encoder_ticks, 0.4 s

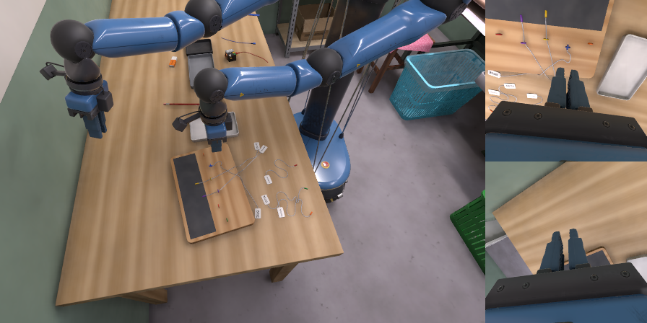R joints 16 82 28 0 -94 -129, 788 -419 227, 26 -8 -96, -89 -40 -21, 14. L joints -36 69 38 1 -105 168, 627 -180 124, 2 -3 -100, -75 -66 0, 9. Torso joints 498. Camera 976 100 739, -47 -25 -85, -48 88 0
2229,2980,2368,2044,979,582,14,1642,2837,2478,2054,852,3954,9,498

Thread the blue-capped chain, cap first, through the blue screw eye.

2229,2981,2374,2044,972,582,14,1642,2836,2486,2054,846,3954,9,460
